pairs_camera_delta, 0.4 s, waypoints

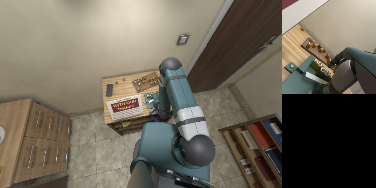R 110 36 991, -5 6 100, -19 -98 5, 34, tips 15 13 124, 15 81 125, 6 43 74. Base. Head 14 63. Camera 950, 0 -45 -89

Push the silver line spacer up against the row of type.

position x=-2 y=-7 z=+13 rotation rx=+0.1 ry=+0.1 rz=+0.1 thumb thumb_x=+0 thumb_y=+0 thumb_z=+0 index index_x=+0 index_y=+0 index_z=+0 middle middle_x=+0 middle_y=+0 middle_z=+0 | base forward=+0 left=+0 turn_left=+0.0 | head pan=-0.1 tilt=-0.1
